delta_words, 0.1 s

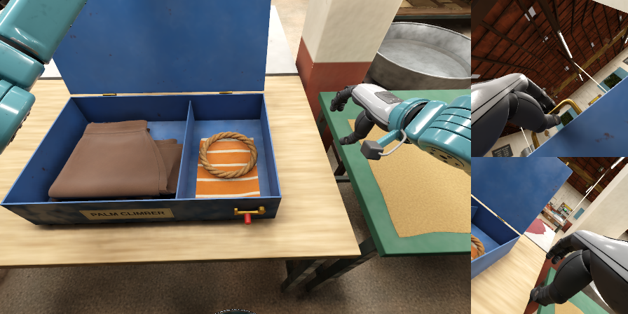R 220 336 352, -13 92 36, -8 -37 93, 60, tips 15 9 124, 21 84 125, 4 84 125. L -204 57 673, -2 40 91, 1 91 -40, 0, tips 15 -38 124, 22 -53 126, 4 -53 125. Base. Head 0 52. Camera 547, 0 79 61, 100 0 0

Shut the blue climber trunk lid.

R right 0 open 1t500500500m500500500 L right 0 close 1t505466482i498524487m501510494 B500500500
